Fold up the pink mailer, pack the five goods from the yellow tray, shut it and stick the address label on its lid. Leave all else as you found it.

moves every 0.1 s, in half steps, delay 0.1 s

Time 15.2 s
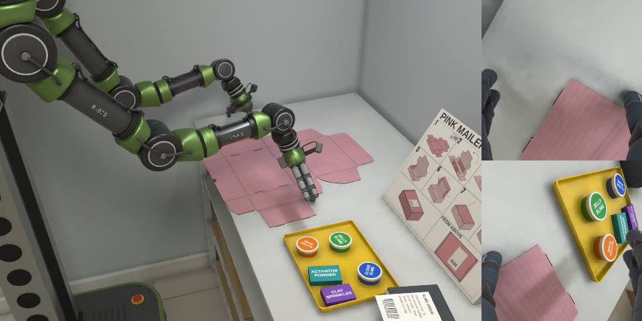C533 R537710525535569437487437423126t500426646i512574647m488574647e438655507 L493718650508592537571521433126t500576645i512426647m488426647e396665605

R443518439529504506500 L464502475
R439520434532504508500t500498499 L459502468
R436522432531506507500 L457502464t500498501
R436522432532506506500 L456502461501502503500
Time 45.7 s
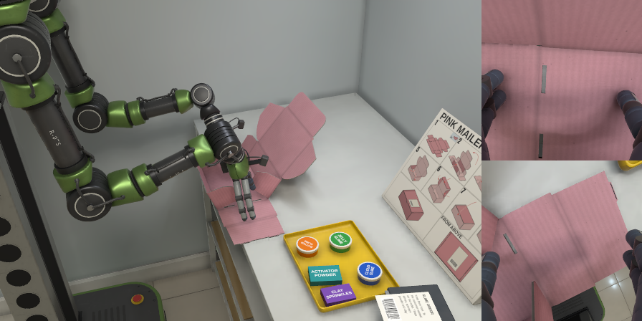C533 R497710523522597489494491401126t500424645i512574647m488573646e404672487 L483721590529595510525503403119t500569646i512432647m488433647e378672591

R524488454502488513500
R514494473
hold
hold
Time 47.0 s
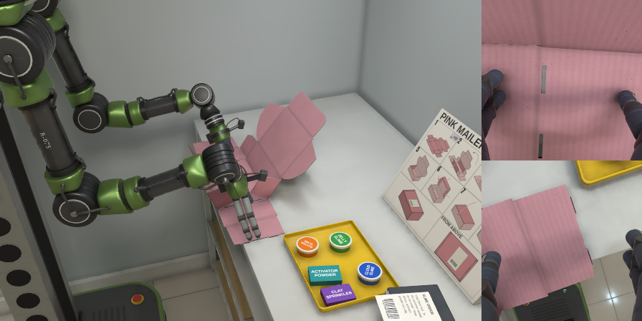C533 R495711504535594502506500400126t500425646i512574647m488573646e390673483 L483721590529595511525503403119t500569645i512432647m488432647e378672591

R429542386519490462500
R423550392517492468500
R434562412513496471500
R453574436511498474500 Lt500490503m500525504
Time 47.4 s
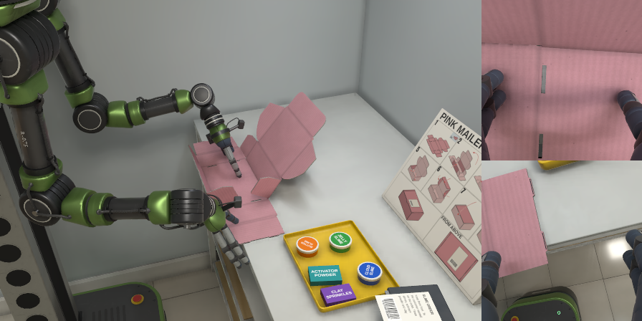C533 R485718487552584514513508401126t500425646i512574647m488573646e375672488 L483721590529595511525503403119t500569645i512432647m488432647e378672591

R474586463509498475500
R495584481506500478500
R525554497508498479500
R552510506508498484500
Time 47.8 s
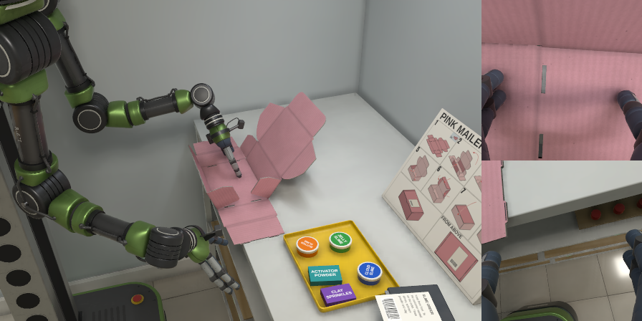C533 R482731481564575519516512402126t500425646i512574647m488573646e374671490 L483721590529595511525503403119t500569645i512432647m488432647e378672592

R554462512510494492500
R542426516511490502500
R525404525510486514500
R515396533511486521500
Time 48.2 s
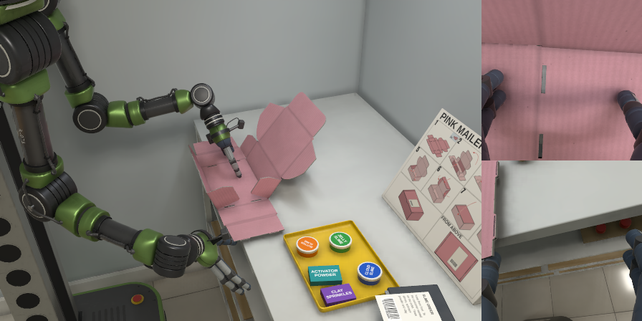C533 R488724482565572525519516403126t500425646i512574647m488573646e379672487 L483721590529595511525503403119t500569645i512432647m488432647e378672591

R512398545509488527500
R512404557508488529500t500500499
R510414572505490529500
R509422581505490529500
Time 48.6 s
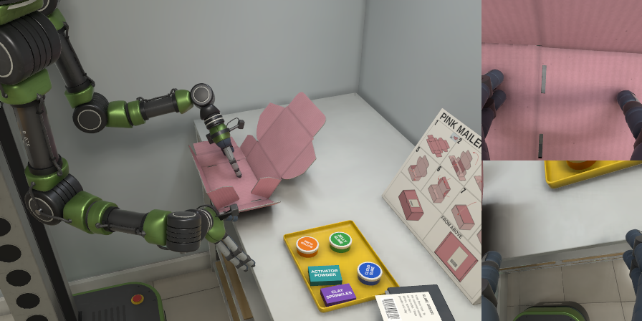C533 R490707490551579533523524406126t500426646i512574647m488573646e385673484 L483721590529595511525503403119t500569645i512432647m488432647e378672591

R507436591508490529500 Lm500524504
R507446599511490528500
R505462606514490527500
R505474611515490526500t500498500
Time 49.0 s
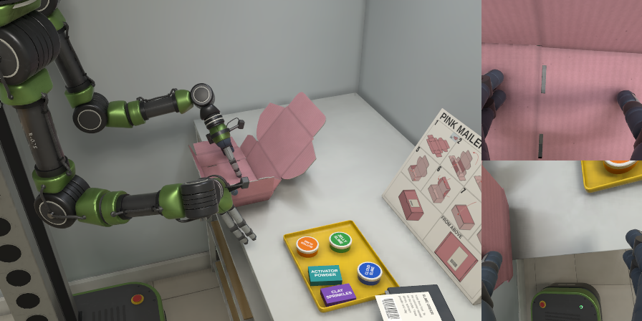C533 R491699503539584538524531408126t500426645i512574647m488573646e391673482 L483721590529595511525503403119t500569645i512432647m488432647e378672591

R502486612512492522500
R499494608511494516500t500498499
R498498579t500498499
R499500544504498505500
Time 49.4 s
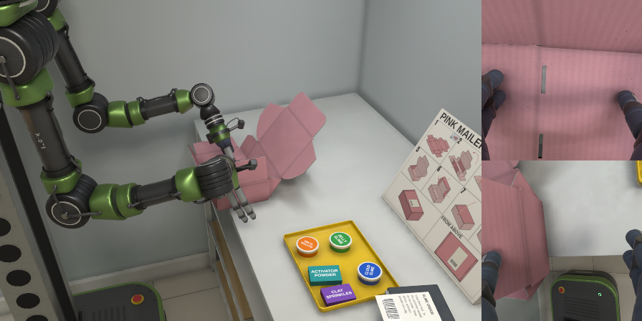C533 R491697520528585545523539411126t500425645i512574647m488573646e395673483 L483721590529595511525503403119t500569645i512432647m488432647e378672591

R500498493500500500500
R501496456496502495500
R502494428494502491500t500499500
R502494417493504489500
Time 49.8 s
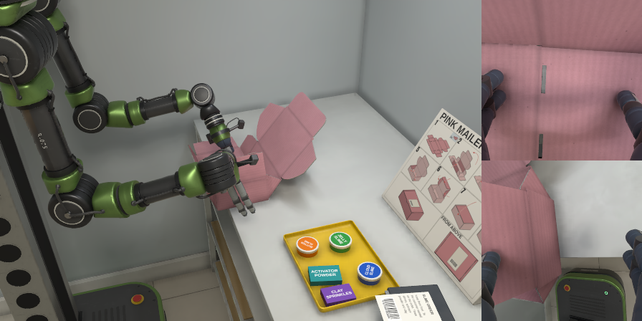C533 R491696519528585545523539411126t500424645i512574647m488573646e395673482 L483721590529595511525503403119t500569645i512432647m488432647e378672591

R501496414491506485500
R501496414489508484500 Lt500491503m500523504
R504484418489506484500t500501500
R504474425492504486500
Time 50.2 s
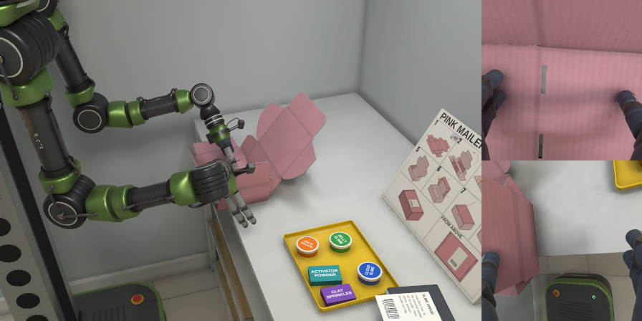C533 R491695506536584540523533409126t500424645i512574647m488573646e392673482 L483721590529595511525503403119t500569646i512432647m488432647e378672591

R505474447
R504484470496502495500
hold
hold
